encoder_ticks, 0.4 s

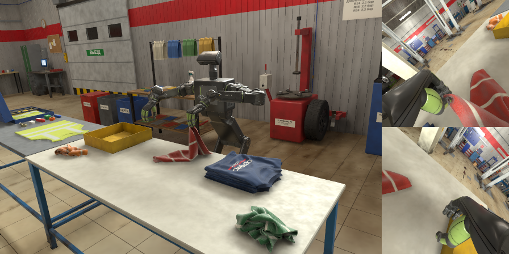R joints 67 54 -54 116 54 -90 53, 501 -234 206, 1 -1 -100, 100 -2 1, 45, tips 15 17 124, 21 77 125, 4 77 125, -13 77 122, -27 79 109. L joints 91 57 -84 112 61 -54 42, 548 179 235, 23 -9 -97, -90 36 -25, 0, tips 15 -36 123, 22 -52 126, 4 -45 125, -12 -47 122, -27 -49 110. Torso joints 404. Base. Camera 1837 1257 729, -73 -61 -29, -63 78 -6
2814,2658,1437,3373,2660,1020,2646,45,15,17,124,21,77,125,4,77,125,-13,77,122,-27,79,109,3079,2697,1097,3321,2742,1428,2529,0,15,-36,123,22,-52,126,4,-45,125,-12,-47,122,-27,-49,110,404,0,0,2048

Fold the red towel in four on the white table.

2814,2659,1437,3373,2660,1020,2646,45,15,17,124,21,77,125,4,77,125,-13,77,122,-28,80,109,3035,2626,1085,3234,2691,1468,2534,0,19,-66,108,18,-27,114,5,-37,120,-12,-48,122,-28,-49,109,404,0,0,2048
